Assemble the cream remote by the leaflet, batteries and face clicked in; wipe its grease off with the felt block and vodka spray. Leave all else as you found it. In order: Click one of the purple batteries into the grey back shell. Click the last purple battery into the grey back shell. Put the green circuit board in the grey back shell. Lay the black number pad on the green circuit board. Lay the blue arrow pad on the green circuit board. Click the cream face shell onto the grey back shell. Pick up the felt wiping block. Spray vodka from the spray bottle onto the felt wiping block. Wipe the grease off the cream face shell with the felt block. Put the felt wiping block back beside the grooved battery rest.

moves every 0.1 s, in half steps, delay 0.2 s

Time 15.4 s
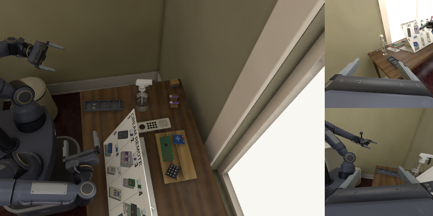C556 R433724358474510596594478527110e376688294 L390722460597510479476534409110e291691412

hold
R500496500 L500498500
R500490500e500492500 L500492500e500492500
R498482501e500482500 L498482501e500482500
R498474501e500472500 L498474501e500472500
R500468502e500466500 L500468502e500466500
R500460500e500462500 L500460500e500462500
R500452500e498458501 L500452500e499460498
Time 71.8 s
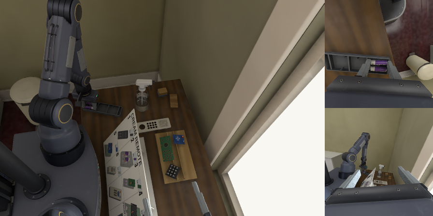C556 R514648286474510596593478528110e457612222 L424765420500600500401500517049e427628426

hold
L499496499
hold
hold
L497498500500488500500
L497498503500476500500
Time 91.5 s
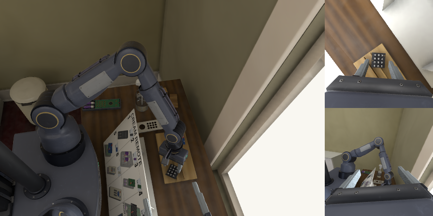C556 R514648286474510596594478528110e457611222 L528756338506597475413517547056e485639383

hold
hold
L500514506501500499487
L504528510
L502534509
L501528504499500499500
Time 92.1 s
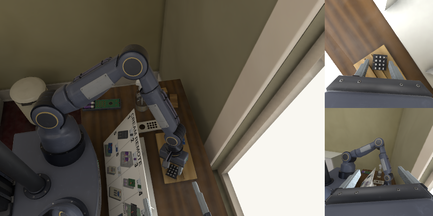C556 R514648286474510596593478528110e457611222 L529760338506597475413518546056e487641382

L499518501
hold
hold
hold
hold
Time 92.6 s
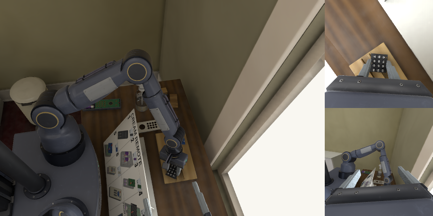C556 R514648286474510596593478528110e457611222 L530764338507597475413518546043e489644382

hold
L499498501500500500491
hold
hold
hold
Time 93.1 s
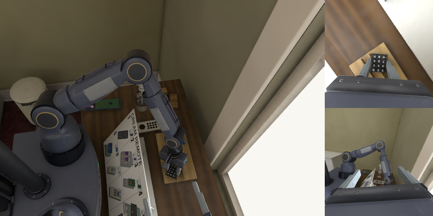C556 R514648286474510596593478528110e457611222 L530764338507597475413518546038e489644382

L497490500
L497478503
L497454506e479474516
L494428511500502500500
L488410525500506503500
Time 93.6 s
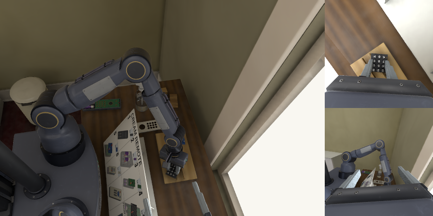C556 R514648286474510596593478528110e457612222 L530759339507597475413518546035e486641383

L483402540500510503500
L476404557500514503500
L467410568500516503500
L461420579500518506500
L455432584500522506500
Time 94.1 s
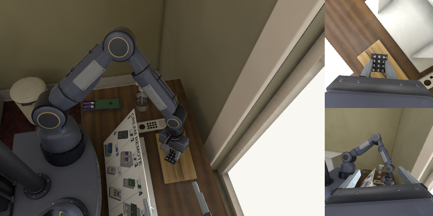C556 R514648286474510596593478528110e457612222 L525736350503597475418517554035e471628394

L449442590500524506500e434478550
L444452590501524507500e434480544
L435460589501526507500
L430466589501528507500
L424474589501528507500
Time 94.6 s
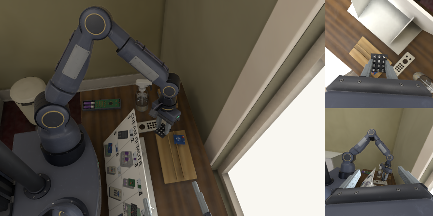C556 R514648286474510596593478528110e457612222 L510720375492597476432512572035e453621406

L420484584503526506500
L414492584504528507500
L407498580504528507500
L405508574504528507500
L404516567503528506500
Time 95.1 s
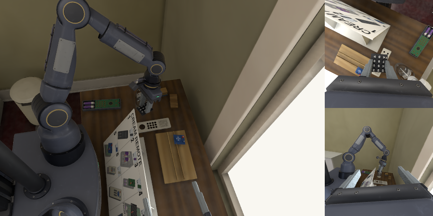C556 R514648286474510596593478528110e457612222 L490718395482596480449508586035e437615408

L404526561503528506500
L403534557504526504500
L406544548504524504500
L408556544504522504500
L415568537504520504500e496516525
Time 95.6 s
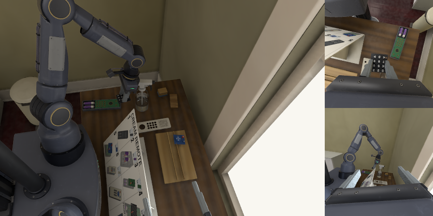C556 R514648286474510596593478528110e457612222 L463727411473596489473503596035e427613408

L424580529506518503500
L438588521504514502500
L456594514501510501500
L470586509501508501500
L486564505
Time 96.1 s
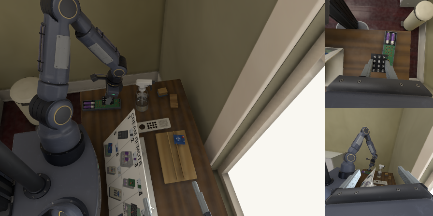C556 R514648286474510596593478528110e457612222 L448747417470595495485501599035e431621418

L493538501
L497516500
hold
hold
hold
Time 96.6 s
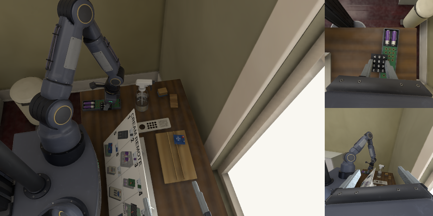C556 R514648286474510596593478528110e457612222 L446756418470595496487500599035e437627423

hold
hold
L500498497
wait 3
L490502509
L478506520
L465512532500502500500
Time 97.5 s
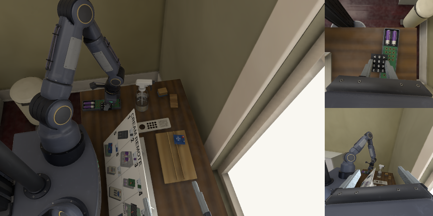C556 R514648286474510596593478528110e457612222 L446756418470595496487500599035e437627423

L459514538
L466518531
L479520519
L493518507
L496514501e502516511
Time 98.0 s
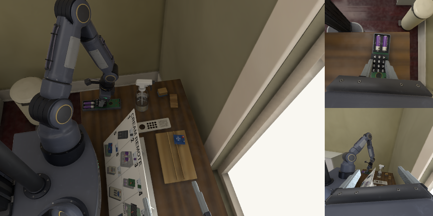C556 R513648286474510596593478528110e457612222 L438761426470595496488500599035e434630426

L499510499
hold
hold
hold
L497498500500500500503
